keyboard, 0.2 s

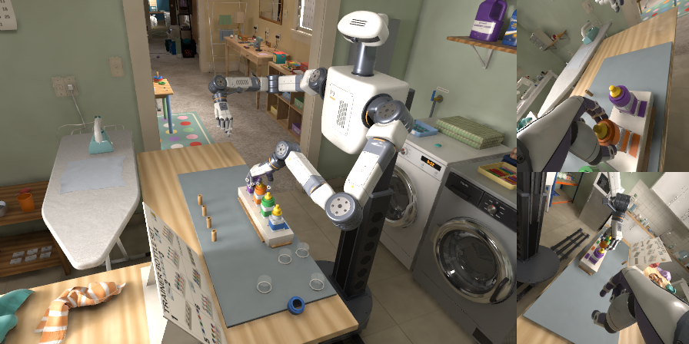R -122 640 1463, 0 100 -1, 35 -1 -94, 16, tips 15 25 124, 15 69 126, 6 43 74, -10 40 66, -22 39 59. L 35 743 1156, 0 100 1, 93 0 -36, 45, tips 15 -14 125, 24 -74 125, 6 -75 126, -10 -40 66, -22 -39 59. Base. Camera 866, 2 50 86, 100 -4 0

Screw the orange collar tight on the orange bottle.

R> x1 L> x17 thumb 1 -14 -3 index -1 5 -1 middle 0 6 -2 ring 0 0 -3 little 0 0 -2
